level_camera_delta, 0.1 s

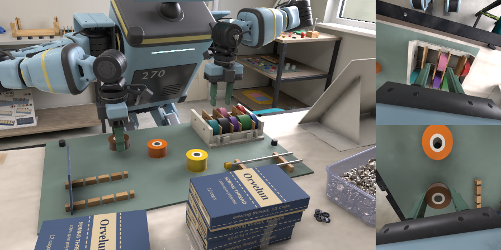R -178 404 722, 2 100 0, 34 0 -94, 55. L 114 355 912, -2 100 -1, 93 3 35, 41. Base. Camera 454, 1 44 90, 100 -2 0

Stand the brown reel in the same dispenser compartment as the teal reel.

R513482507504500490493 L474484479496500513500 B500500500
